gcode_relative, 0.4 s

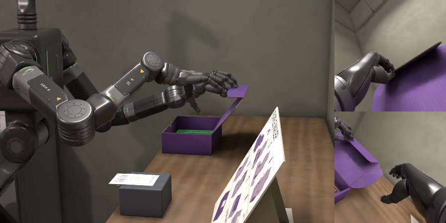R 597 -134 1060, 48 13 -87, 84 22 50, 76, tips 15 2 124, 21 92 125, 4 92 125, -12 92 122, -28 94 107. L 686 133 1051, 94 -16 -30, -29 5 -95, 0, tips 16 -40 124, 23 -53 125, 6 -54 126, -12 -53 121, -27 -52 109. Base. Camera 574 -1742 1398, -7 97 -22, 100 6 -2

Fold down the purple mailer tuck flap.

T1 G91 G1 X56.2 Y17.2 Z-6.5 A0.0 B0.0 C0.0 S75.7
T2 G91 G1 X-0.4 Y0.7 Z-0.1 A0.0 B0.0 C0.0 S5.1
T2 M100 (thumb) -1.0 13.6 3.5
T2 M100 (index) 1.2 -8.3 1.4
T2 M100 (middle) 0.8 -6.8 0.8
T2 M100 (ring) -0.4 -5.0 0.1
T2 M100 (little) 0.2 -5.3 0.0
